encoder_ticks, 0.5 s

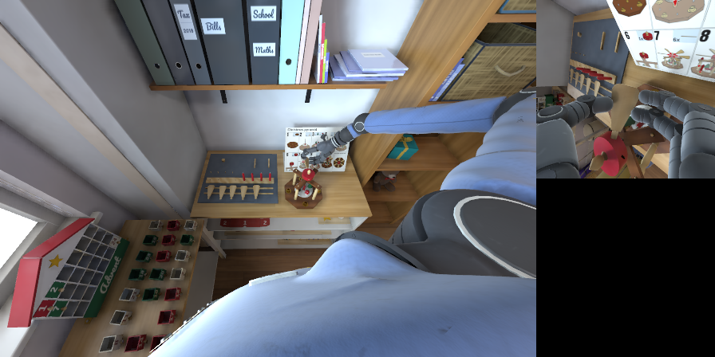R joints 78 77 -112 95 -28 20 -145, 692 -527 199, 31 54 -78, -14 -79 -60, 32, tips 0 -30 159, 15 28 160, -15 19 160. Torso joints 932. Base. Head -23 53. Camera 123 -40 979, 55 -23 -80, -39 -92 0
2934,2925,776,3134,1730,2273,397,32,0,-30,159,15,28,160,-15,19,160,932,0,0,2048,1785,2652

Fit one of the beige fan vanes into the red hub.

2928,2933,778,3146,1743,2265,401,17,0,-24,156,15,24,158,-15,16,159,932,0,0,2048,1787,2651
